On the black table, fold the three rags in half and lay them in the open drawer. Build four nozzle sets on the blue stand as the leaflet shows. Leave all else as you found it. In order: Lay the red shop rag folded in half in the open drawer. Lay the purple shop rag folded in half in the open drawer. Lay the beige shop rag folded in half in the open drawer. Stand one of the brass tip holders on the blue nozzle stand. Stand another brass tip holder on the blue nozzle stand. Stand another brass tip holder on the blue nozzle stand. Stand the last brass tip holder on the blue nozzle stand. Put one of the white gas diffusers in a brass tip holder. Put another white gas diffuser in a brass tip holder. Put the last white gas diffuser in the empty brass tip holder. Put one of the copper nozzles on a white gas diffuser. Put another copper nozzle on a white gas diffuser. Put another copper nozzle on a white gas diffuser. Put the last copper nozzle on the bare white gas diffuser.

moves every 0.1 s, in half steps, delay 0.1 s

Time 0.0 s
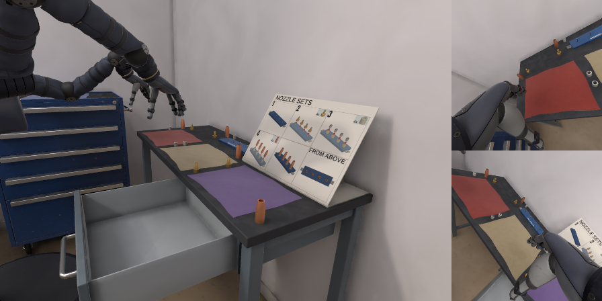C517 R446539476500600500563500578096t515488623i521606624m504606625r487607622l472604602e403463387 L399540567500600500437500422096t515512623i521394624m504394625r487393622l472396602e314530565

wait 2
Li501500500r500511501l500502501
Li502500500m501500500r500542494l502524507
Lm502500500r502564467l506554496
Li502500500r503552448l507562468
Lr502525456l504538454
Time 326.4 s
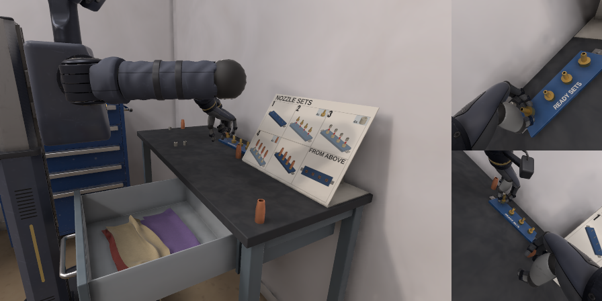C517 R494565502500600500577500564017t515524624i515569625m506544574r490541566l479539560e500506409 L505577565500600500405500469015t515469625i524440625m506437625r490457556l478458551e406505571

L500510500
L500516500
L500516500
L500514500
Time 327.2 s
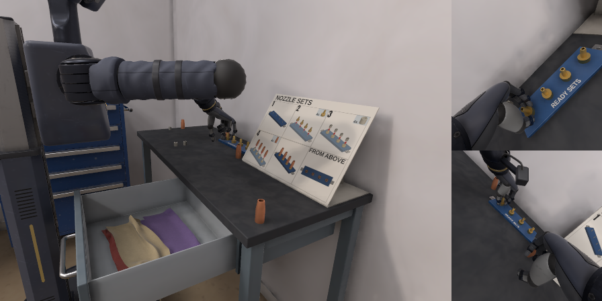C517 R494565502500600500577500564017t515524624i515569625m506544574r490541566l479539560e500506409 L505580565500600500405500469015t515469625i524440625m506437625r490457556l478458551e406507570

hold
L500504500t501490497i499503499m500506498
L500502500t500497499i500501500m500502499
L500500500t500501500i500499500m500499500
Lt500502500i500498500m500498500
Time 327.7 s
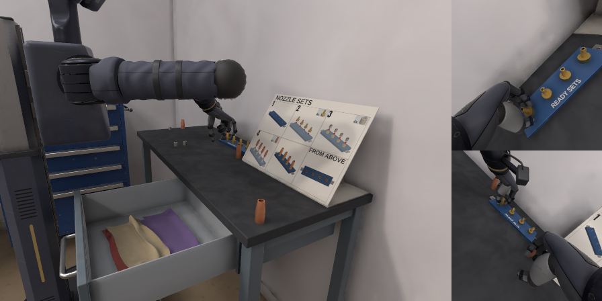C517 R494565502500600500577500564017t515524624i515569625m506544574r490541566l479539560e500506409 L505580565500600500405500469017t514470624i524439625m507437626r490457556l478458551e406507570

Lt500503500i500496500m500497500
Lt500504500i500496500m500496500
Lt500504500
Li500499500
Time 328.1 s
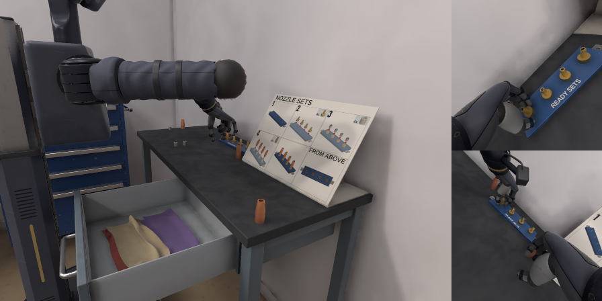C517 R494565502500600500577500564017t515524624i515569625m506544574r490541566l479539560e500506409 L505580565500600500405500469025t514474624i524435625m507433626r490457556l478458551e406507570

L500498500t500503500
L500486500
L500472500501500498500r500500501l500500501
L500458500t501499500i500499500r500500503l500502504e492470502
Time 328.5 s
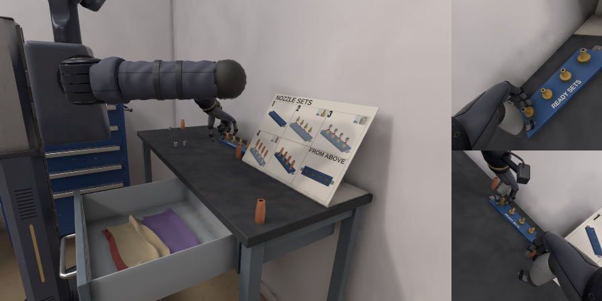C517 R494565502500600500577500564017t515524624i515569625m506544574r490541566l479539560e500506409 L505578565501600500405501469028t514476624i524435625m507432626r490457556l478458551e405506571

L498454501501498496500i500498501r500501503l500501503e491472504
L501460504502494493500t501498500r500502506l501502505e489478505
L503472512504492491500r500501504l500500503
L512484532505488488500r500500504l500500503
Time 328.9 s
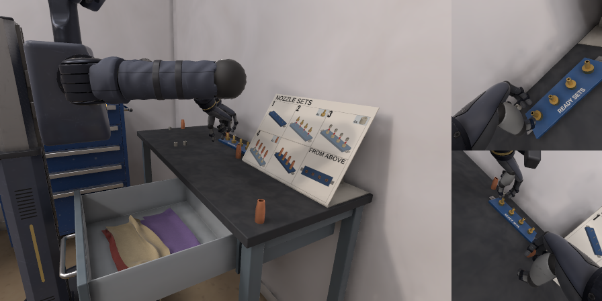C517 R494565502500600500577500564017t515524624i515569625m506544574r490541566l479539560e500506409 L506569566506600502406506465027t515475624i524433626m507432626r490459562l478460556e404501572

L519490551507486486500r500500502l500500502
L523498556507486486500r500500502
L522504552505488488500r500500502l501500501
L520514544506488490500r500500502l501500501
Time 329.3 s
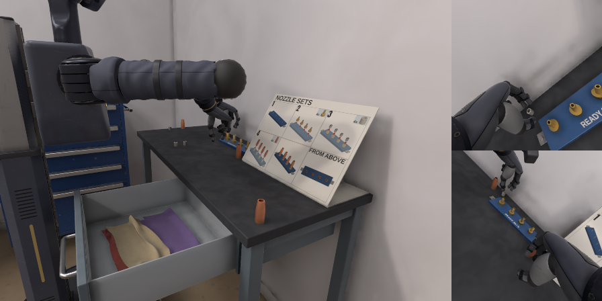C517 R494565502500600500577500564017t515524624i515569625m506544574r490541566l479539560e500506409 L511569577515599507411516457027t515474624i524433626m507432626r490459565l478460558e404503572

L519522541506488490500
L516524531504492493500r500501501l500501501
L512520522503494495500l500501501e512510491
L506514517e507504494
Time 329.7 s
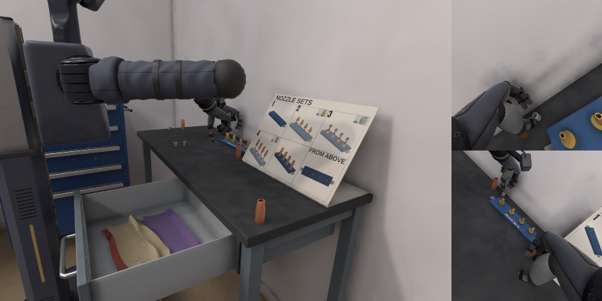C517 R493565502501600500576499564017t515524624i515569625m506544574r490541566l479539560e500506409 L514572583520597511415523452024t515474624i524433626m507437625r490460566l478461559e407507570

L506512515m499493501
Lm499491501
Lm499489501
Lm499487502
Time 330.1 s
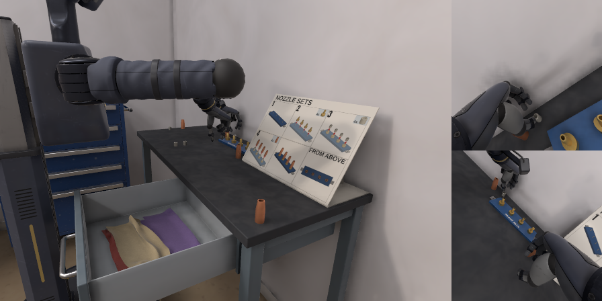C517 R493565502501600500576499564017t515524624i515569625m506544574r490541566l479539560e500506409 L514572583522597513416525452023t515474624i524433626m506440624r490460566l478461560e407508570

L499508511m499486502
L495504505497498505500m499484502
L490500503497498503500m499486501
L485492498499500502500m499488501
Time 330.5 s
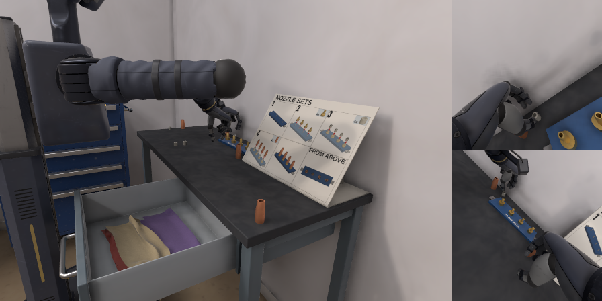C517 R494565502500600500577500564017t515524624i515569625m506544574r490541566l479539560e500506409 L513573582522597513416525452027t515474624i524433626m506431625r490460566l478461560e405508571

L484488494505508505500
L484488488510516508500
L486490485515522511500m501506500
L488490487515524511500m501509500
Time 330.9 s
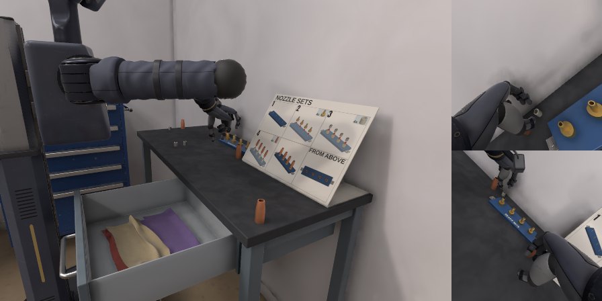C517 R494565502500600500577500564017t515524624i515569625m506544574r490541566l479539560e500506409 L510571581519597518411525462031t515474624i524433626m506423626r490460566l478461560e402505573

L489490488517524510500e494476502
L487492491517524510500e496476501
L489490490517524510500e496474499
L490490492517522510500
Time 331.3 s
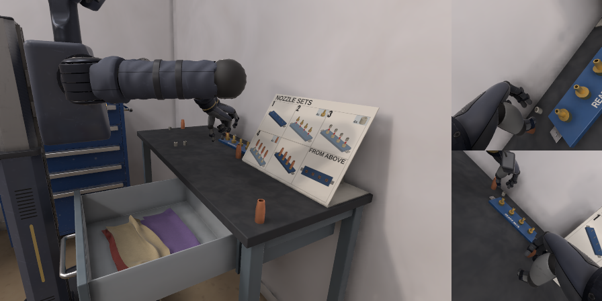C517 R494565502500600500577500564017t515524624i515569625m506544574r490541566l479539560e500506409 L507569579516595527404522482027t515474624i524433626m506431626r490460566l478461560e401500573

L494490491517524508500
L494492493515522509500
L495494497512518507500
L497496497510514506500
